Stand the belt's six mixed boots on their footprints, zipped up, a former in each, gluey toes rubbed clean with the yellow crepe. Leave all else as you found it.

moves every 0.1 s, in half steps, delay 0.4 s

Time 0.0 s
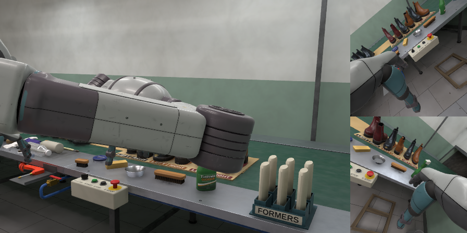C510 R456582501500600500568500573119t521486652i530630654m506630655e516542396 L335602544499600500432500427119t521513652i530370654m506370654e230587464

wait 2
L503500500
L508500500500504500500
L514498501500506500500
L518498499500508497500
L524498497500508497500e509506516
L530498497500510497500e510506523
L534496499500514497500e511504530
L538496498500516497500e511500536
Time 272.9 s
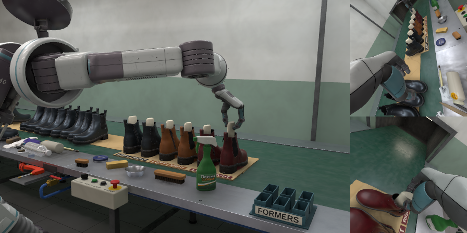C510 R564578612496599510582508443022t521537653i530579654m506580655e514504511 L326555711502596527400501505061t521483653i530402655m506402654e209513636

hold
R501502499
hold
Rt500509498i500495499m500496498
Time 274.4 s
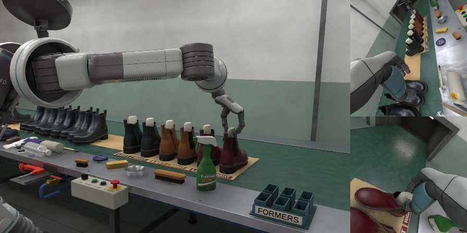C510 R564580612497599510582508443032t521532653i530583654m506584655e514505511 L327555711502596527400501505061t521483653i530402655m506402654e209513636

R438444402e487488393
R437458398e482494392
R442464410
R452474427
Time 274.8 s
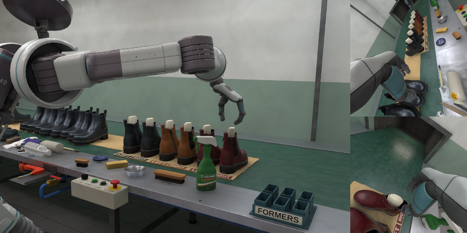C510 R558564603497599510582508443058t521519653i530597654m506597654e513498500 L326555711502596527400501505061t521483653i530402655m506402654e209513636

R463478444
R474486459
R483490472
R491496487
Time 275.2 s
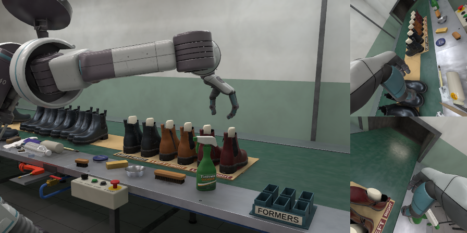C510 R546556585498599510582508443059t521518653i530598654m506598655e509498480 L326555711502596527400501505061t521483653i530402655m506402654e209513636

hold
hold
hold
hold
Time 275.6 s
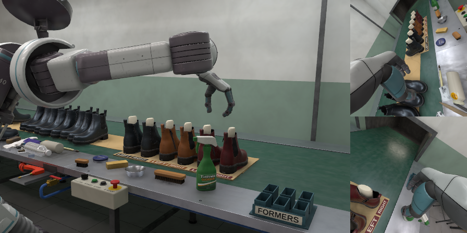C510 R542553578497599510582508443059t521518653i530598654m506598655e507499474 L326555711502596527400501505061t521483653i530402655m506402654e209513636

hold
hold
hold
hold
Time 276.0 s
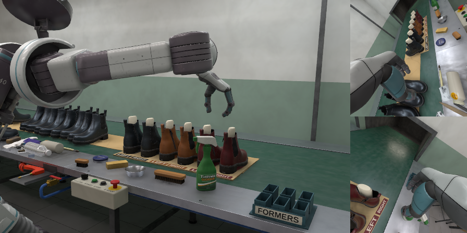C510 R542554578497600509582508443059t521518653i530598654m506598655e507499474 L326555711502596527400501505061t521483653i530402655m506402654e209513636

hold
hold
hold
hold
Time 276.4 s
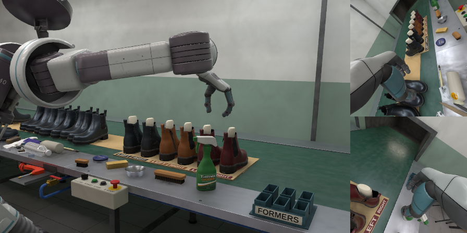C510 R542554578497600509582508443059t521518653i530598654m506598655e507499474 L326555711502596527400501505061t521483653i530402655m506402654e209513636

hold
hold
hold
hold
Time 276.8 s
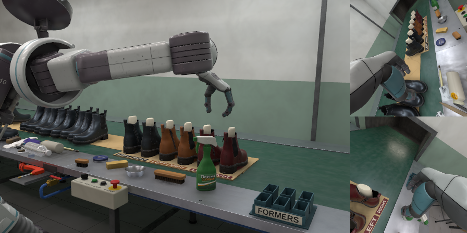C510 R542554578497600509582508443059t521518653i530598654m506598655e507499474 L326555711502596527400501505061t521483653i530402655m506402654e209513636

done
